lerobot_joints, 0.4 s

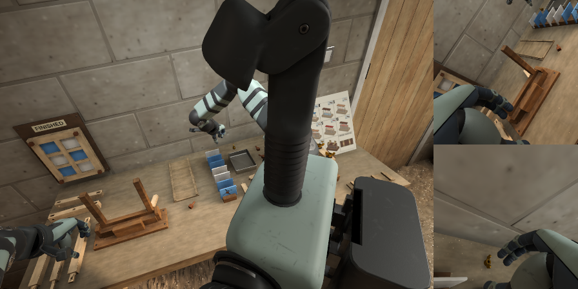R joints 125 35 20 94 71 6 44, 475 -479 136, 1 -10 -99, 5 -99 10, 33, tips 12 17 104, 20 63 105, 5 62 105, -8 34 55. L joints 150 39 20 103 12 -33 -74, 510 211 273, 1 0 -100, -54 84 0, 41, tips 13 -12 105, 20 -66 105, 5 -66 105, -8 -34 55. Torso joints 749. Base. Camera 5 272 779, 43 -67 -61, -88 -46 -12
{"right_j1.pos": 124.7, "right_j2.pos": 34.8, "right_j3.pos": 19.7, "right_j4.pos": 93.6, "right_j5.pos": 71.1, "right_j6.pos": 5.5, "right_j7.pos": 43.8, "right_grip.pos": 40, "right_thumb_x.pos": 12.5, "right_thumb_y.pos": 16.9, "right_thumb_z.pos": 104.2, "right_index_x.pos": 19.6, "right_index_y.pos": 62.6, "right_index_z.pos": 105.3, "right_middle_x.pos": 5.0, "right_middle_y.pos": 61.7, "right_middle_z.pos": 104.8, "right_ring_x.pos": -8.3, "right_ring_y.pos": 33.9, "right_ring_z.pos": 55.2, "left_j1.pos": 149.6, "left_j2.pos": 39.2, "left_j3.pos": 20.3, "left_j4.pos": 103.5, "left_j5.pos": 12.2, "left_j6.pos": -33.3, "left_j7.pos": -73.8, "left_grip.pos": 51, "left_thumb_x.pos": 12.7, "left_thumb_y.pos": -12.4, "left_thumb_z.pos": 104.6, "left_index_x.pos": 20.1, "left_index_y.pos": -66.2, "left_index_z.pos": 105.3, "left_middle_x.pos": 5.0, "left_middle_y.pos": -66.3, "left_middle_z.pos": 105.5, "left_ring_x.pos": -8.2, "left_ring_y.pos": -33.5, "left_ring_z.pos": 55.3, "t1.pos": 749.2, "forward.pos": 0.0, "left.pos": 0.0, "turn_left.pos": 0.0}

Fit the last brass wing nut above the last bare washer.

{"right_j1.pos": 111.1, "right_j2.pos": 37.0, "right_j3.pos": 16.2, "right_j4.pos": 73.3, "right_j5.pos": 68.5, "right_j6.pos": -1.6, "right_j7.pos": 45.7, "right_grip.pos": 41, "right_thumb_x.pos": 12.6, "right_thumb_y.pos": 16.7, "right_thumb_z.pos": 104.2, "right_index_x.pos": 19.5, "right_index_y.pos": 62.2, "right_index_z.pos": 104.5, "right_middle_x.pos": 5.0, "right_middle_y.pos": 61.7, "right_middle_z.pos": 104.8, "right_ring_x.pos": -8.3, "right_ring_y.pos": 33.7, "right_ring_z.pos": 55.4, "left_j1.pos": 149.7, "left_j2.pos": 39.2, "left_j3.pos": 20.3, "left_j4.pos": 103.5, "left_j5.pos": 12.3, "left_j6.pos": -33.4, "left_j7.pos": -73.7, "left_grip.pos": 51, "left_thumb_x.pos": 12.9, "left_thumb_y.pos": -12.5, "left_thumb_z.pos": 104.7, "left_index_x.pos": 19.8, "left_index_y.pos": -66.5, "left_index_z.pos": 105.3, "left_middle_x.pos": 5.0, "left_middle_y.pos": -66.7, "left_middle_z.pos": 105.4, "left_ring_x.pos": -8.2, "left_ring_y.pos": -33.6, "left_ring_z.pos": 54.9, "t1.pos": 748.5, "forward.pos": 0.0, "left.pos": 0.0, "turn_left.pos": 0.0}
